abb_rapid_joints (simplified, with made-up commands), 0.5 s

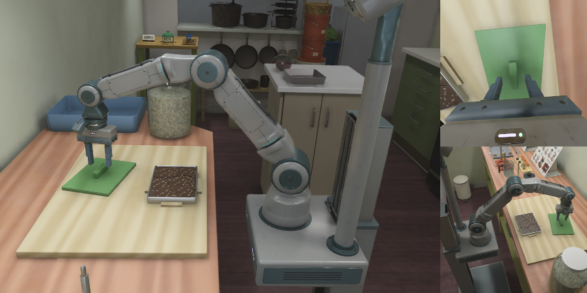R joints 11 36 4 75 -3 69 -83, 646 -86 76, 0 0 -100, 97 -23 0, 50. Torso joints 557. Base. Camera 320 1038 649, -4 -91 -41, -100 3 3
MoveAbsJ [11.1,35.6,4.5,75.5,-2.8,69.1,-83.2], v10, fine, tool0;
g_MoveTo 49.6;
Set_torso [556.8];
Set_base [0.0,0.0,0.0];

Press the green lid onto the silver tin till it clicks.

MoveAbsJ [11.2,36.9,4.5,77.7,-2.9,65.5,-83.1], v60, fine, tool0;
g_MoveTo 33.7;
